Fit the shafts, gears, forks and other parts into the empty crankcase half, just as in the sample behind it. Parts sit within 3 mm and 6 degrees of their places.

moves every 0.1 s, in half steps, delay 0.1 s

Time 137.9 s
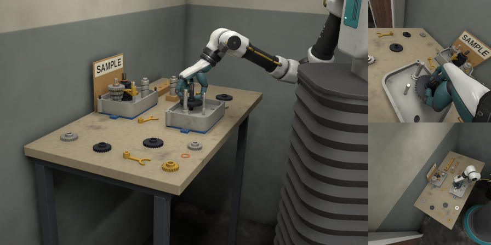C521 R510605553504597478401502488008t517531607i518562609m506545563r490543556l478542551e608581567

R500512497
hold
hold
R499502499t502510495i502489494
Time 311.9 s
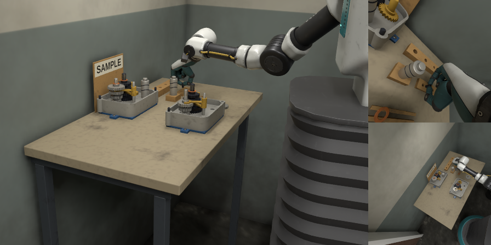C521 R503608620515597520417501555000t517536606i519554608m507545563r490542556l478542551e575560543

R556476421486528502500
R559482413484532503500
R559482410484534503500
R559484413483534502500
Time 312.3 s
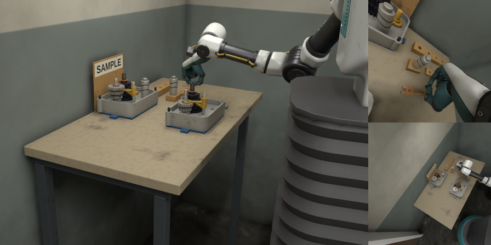C521 R516604601515599507431506572000t517536606i519554608m507545563r490542556l478542551e596569543

R561484412483532502500
R561484412483532502500
R561484409482532500500
R561484412482532500500
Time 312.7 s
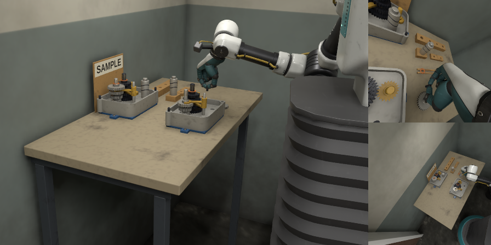C521 R528601582513599492449514585000t517536606i519554608m507545563r490542556l478542551e610569543

R558488417483532502500
R547498432486526502500
R533510450490518501500
R517510471494510500500
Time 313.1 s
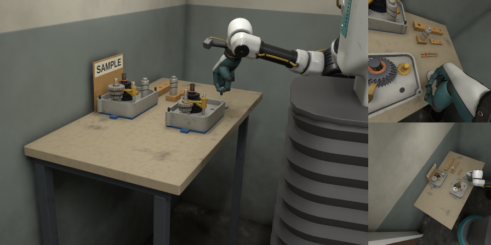C521 R538601568509598481465521591000t517536606i519554608m507545563r490542556l478542551e621567544

hold
hold
R497498500499500499500
hold
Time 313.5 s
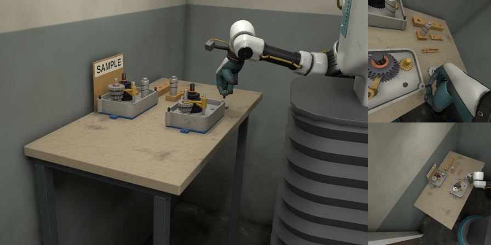C521 R539602567509597479467522592000t517536606i519554608m507545563r490542556l478542551e622568543

hold
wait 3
R497498497t502504499i501495497r500501500
hold
R497498497
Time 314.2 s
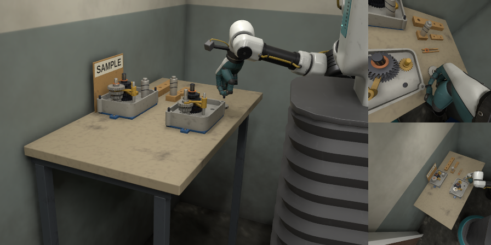C521 R539602566509597479467523592000t517536606i519554608m507545563r490542556l478542551e621568543

hold
hold
R499498499
hold
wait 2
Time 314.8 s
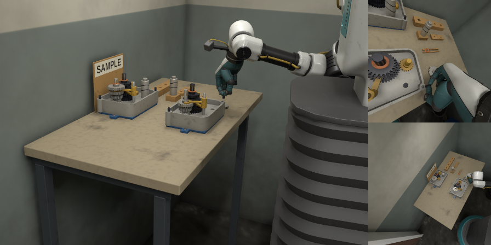C521 R538602567509597479467523592000t518536606i519554608m507545563r490543556l478542550e621569542

hold
R498500494504500499500
R495502491509500498500
R492502488510500496500
R495502488510500496500
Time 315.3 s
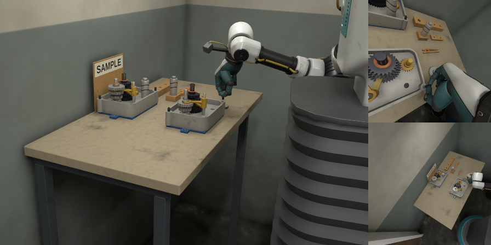C521 R538603566511598484467519593000t518536606i519554608m507545563r490543556l478542550e617574536

R496504493
R500504497
R501502501
R501502501501500499500
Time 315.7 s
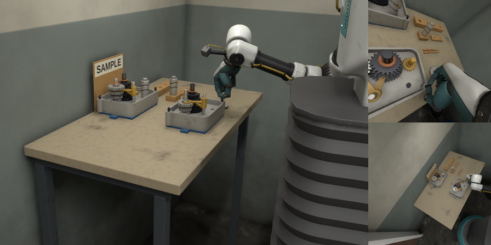C521 R538604565511598486467517593000t518536606i519554608m507545563r490543556l478542550e616576533

R499500499507500496500
R498498494515500492500
R498496494519500491500
R498498494519500491500
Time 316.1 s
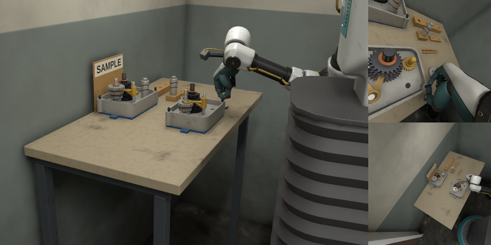C521 R538604565516599494468510594000t518536606i519554608m507545563r490543556l478542550e612581525

R498498494519500491500
R498498494520500490500
R498498494522500489500
R498500494519500488500
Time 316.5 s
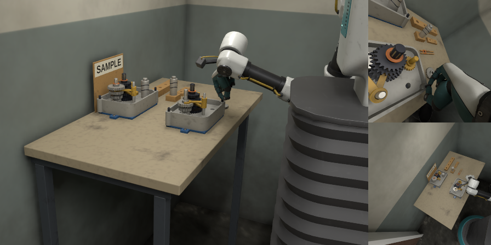C521 R538604565522597507468501595000t518536606i519554608m507545563r490543556l478542550e607584517

R498500494512500492500
hold
hold
hold
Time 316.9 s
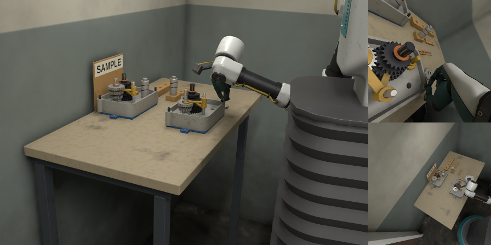C521 R537604565526596514468495595000t518536606i519554608m507545563r490543556l478542550e604586511

hold
R501494499499500501500
R501490501496500504500
R502488506484500509500
R504488507471500515500
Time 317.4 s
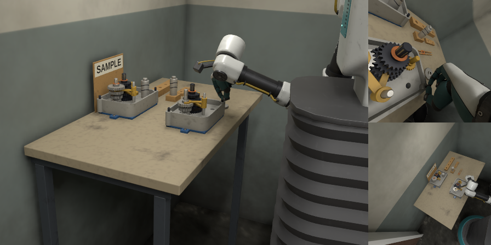C521 R538604565523597509468499595000t518535607i519554608m507545563r490543556l478542550e606585515

R505488509465500520500
R507492507465500518500
R505494503477500510500
Rt499504498
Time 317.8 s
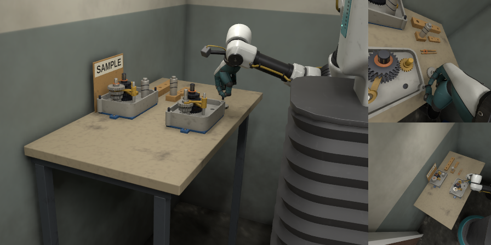C521 R538603567512598487468516593000t518535607i519554608m507545563r490543556l478542550e617575535

hold
hold
hold
R499498499
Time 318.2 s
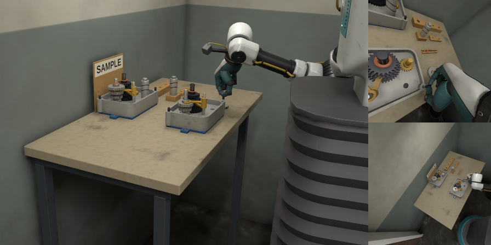C521 R538603566512598486468517593000t517535606i519554608m507545563r490543556l478542550e617575535

hold
hold
hold
R498502494501500510500
R498508491499502517500
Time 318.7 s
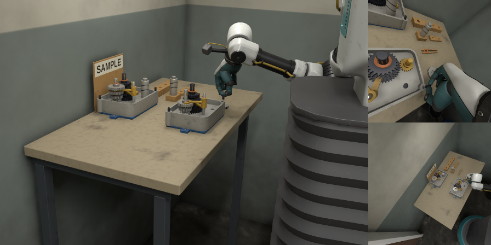C521 R538603566511598486467517593000t517535606i519554608m507545563r490543556l478542550e618574535

R500508494499502514500
R501504499
R500502500
R499502501
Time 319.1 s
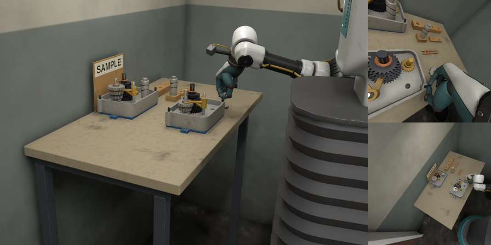C521 R538605566503599486467515593000t517535606i519554608m507545563r490543556l478542550e623573537

R497500500507500496500
R497498497515500492500
R498498494519500491500
R498498494519500491500
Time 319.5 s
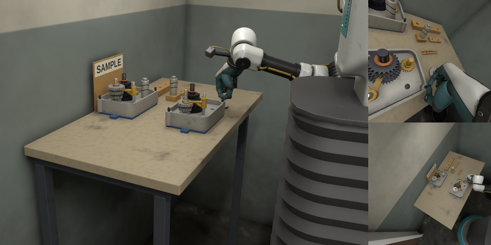C521 R538605566506599492467509594000t517535606i519553607m507545563r490543556l478542550e618578529

R496498496519500491500
R498498494520500490500
R498498494520502490500
R498498494519502488500t502505498
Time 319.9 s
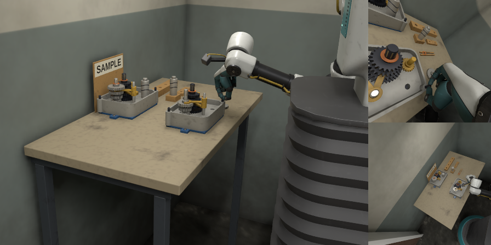C521 R538605566513599506468498595000t516535606i519553607m507545563r490543556l478542550e612584517

R498498494512500492500
hold
hold
R500500500
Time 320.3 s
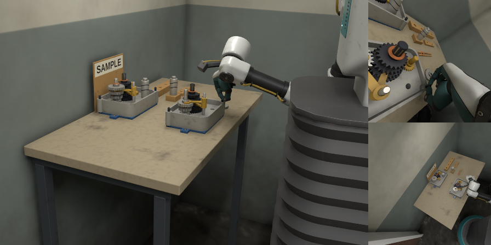C521 R538605565517598513468493594000t517535606i519553607m507545563r490543556l478542550e610586513

hold
hold
Rt501504499i501497499
Rt500501500i500499500
Rt500499500i500501500
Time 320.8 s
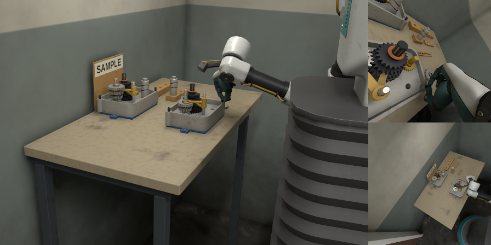C521 R538605565517598513468493594000t517535606i519553608m507545563r490543556l478542550e610585513

Rt500496501i499503500
Rt500495500i499505499
Rt500495501
Rt500500499i499505500m500499503r500499502l500499502
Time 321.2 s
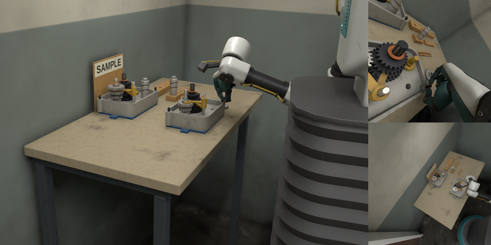C521 R538605566517598513468493594007t517530607i518558607m507545563r490543556l478542550e610585513

R500496497t500502500m500498507r500497504l500499503
Ri500503501m500498507r500498506l501498506
Rm499499507r500499504l500499504
Rm499500505
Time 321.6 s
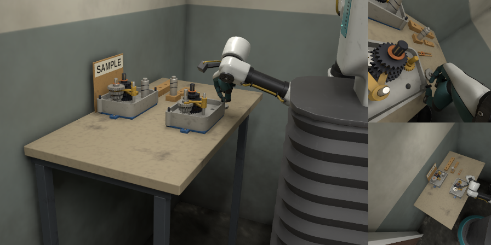C521 R538605565517598513468493594006t517532607i518562608m507543570r490540562l478540556e610585513

Rr500500502l500500502
Rr500500502
Rm500500501r500500502
R500492497r500500502l500500502
R499486499r500500502
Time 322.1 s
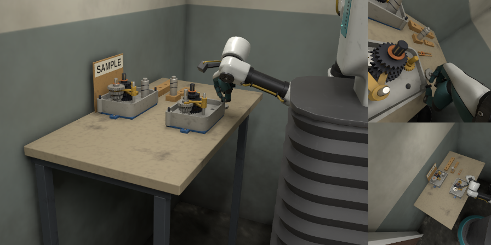C521 R538605565517598513468493594006t517532607i518562608m506543574r490540564l478540558e610585513

R499480499497500505500
R499476499489500515500l501500501
R500474497484500522500
R500474497483500523500
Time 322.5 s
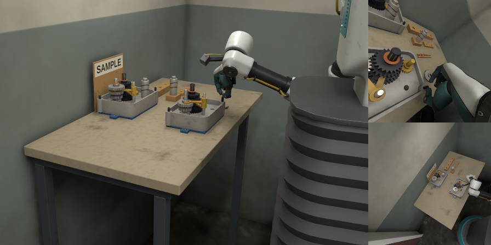C521 R537601565508599507468496595006t517532607i518562608m506543574r490540566l479540559e614583520

R499478496486500518500
R499486496492500509500
hold
hold
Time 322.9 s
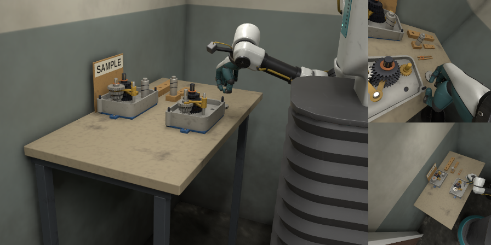C521 R537598565500600500469500595006t517532607i518562608m506543574r490540566l479540560e619579528

hold
hold
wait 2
R500510497t500505500i500495500
R500518497
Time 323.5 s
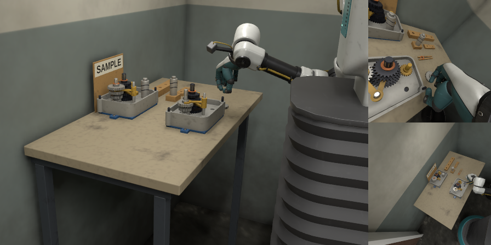C521 R537598565500600500469500595006t517532607i518562608m506543574r490540566l479540560e619579527

R500514497i500495500
Ri501495500
Ri501495500
Rt501496500i501495500
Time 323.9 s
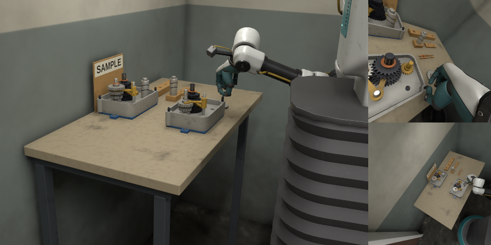C521 R537601565500600500469500595000t517537607i519556608m506543574r490540566l479540560e620579526

R499498499t501501498i500497498
Rt502512493i502489492m500500498r500500498l500500498
R499500499t500504500i500498500m500501501r500500501l500499500
R499504499t500502502r500500501
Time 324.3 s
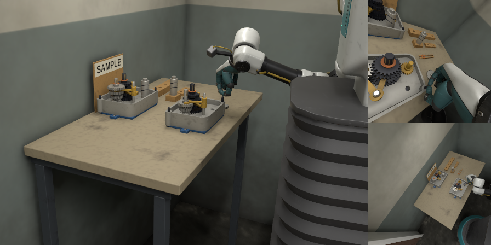C521 R537601565500600500469500595000t518539604i520550605m506543573r490540565l479540559e620579526

R500506497t500502502r500500501
R500506497t500504500
R500508497t500502498i500497498m500500498r500500499l500501499
R500512497t502512492i503488491m500500497r500500497l500501498
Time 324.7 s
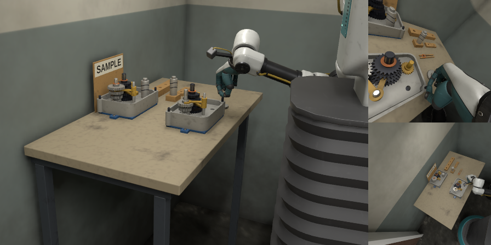C521 R537602565499600500468499595000t518540607i519552608m506544574r490540566l479539560e620580525

R500516497t504522484i505479483m500500497l501500497
R501520499t505527478i506476478m500500497r500500497l501501497
R501524499t505527479i506476479m500500497r500500497
R501526499m500500497r500500497l500500498
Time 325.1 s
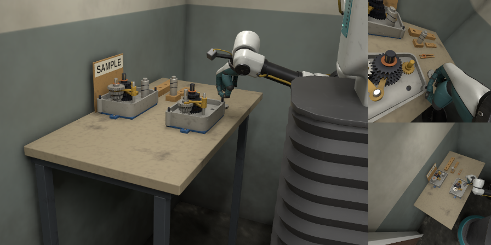C521 R537603565499600501468499595000t518541605i520550606m506544571r490540563l479540556e620580525

R500528500m500500497r500500497l500500498
R497528500m500500497r500500497l500500498
R500526497m500500497l500501498
R503526495m500500497r500501497l500501498
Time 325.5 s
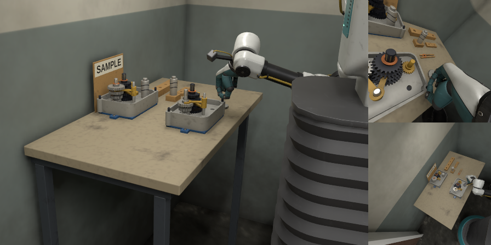C521 R537604565499600501468498595000t517541605i520551606m506544567r490540559l479540554e620580524

R506526498m500500497l500501498
R508526501
R507526502m500501498r500501499l500501499
R504526504
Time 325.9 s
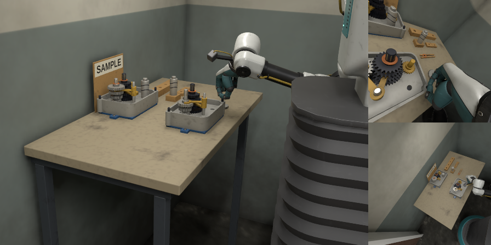C521 R537604565498600501468498595000t518541605i520551606m506544564r490541557l478541552e621580525

R503526503r499502499
R503526500
hold
R503526500
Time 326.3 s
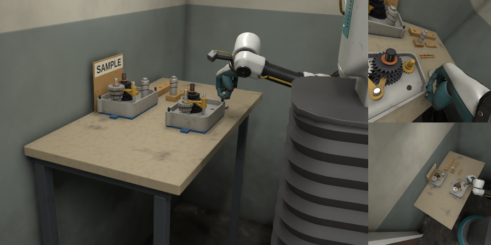C521 R537604565498600501468498595000t518541604i520551606m506545563r490543556l478542551e621580525

hold
hold
R501514499
R499500499
R499486499
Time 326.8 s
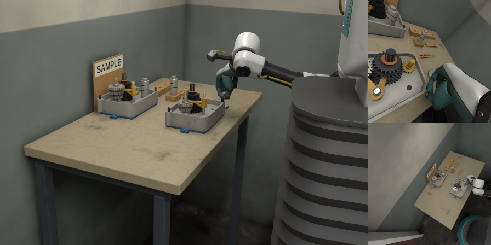C521 R537604565499600500468499595000t517541605i520551606m506545563r490543556l478542551e620580525

R500474497
R499468496t505526478i506475478
R499472496t505526477
Rt505526478
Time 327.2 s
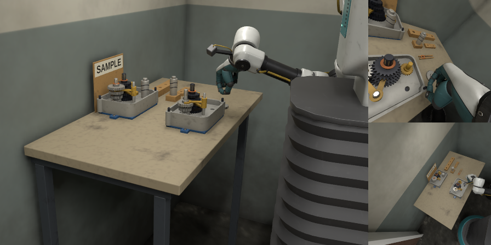C521 R537599565500600500469500595000t517542606i519551607m506545563r490543556l478542551e619579527

Rt505524480i506477480
Ri506477481
Rt504520484i505481484r500501499l500500499
Rt503516488i504485488m500501498r500501498l500501498
Rt502512491i503489492m500501497
Rt502511491i503490492r500501498l500501498
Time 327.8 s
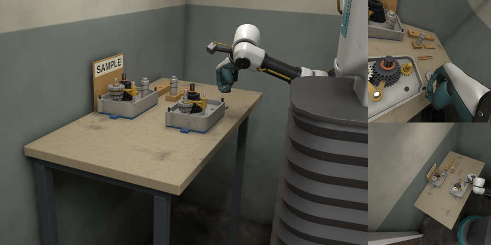C521 R537599565500600500469500595000t517542606i519551607m506546561r490543554l478543549e619579527

Rt502508493i503492494m500501498r500501498
Rt501503496i502497497m500501498r500501498l500501498
R495500507500496500500t500501497i501500498m500500499r500500499l500500499
R488504526500486500500t500493500i500510501m500499505r500498503l500499503
R482508546500476500500t499483501i497519502m500498509r500497507l502496508
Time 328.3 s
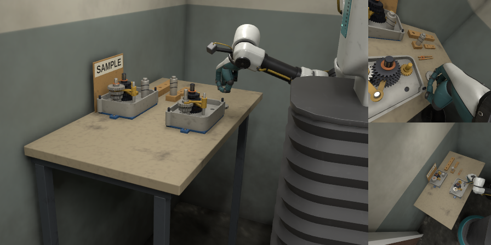C521 R536599566500600500466500594000t517540604i521551606m506546559r490543553l477544548e620577531

R477510558497468500500t499481502i497521502m500498514r500497511l502496509
R475512559497464500500i498514501l501498506
R477512555499462501500t500495500i499505500m500499507r500500505
R481512548499462501500r500500502l500500502
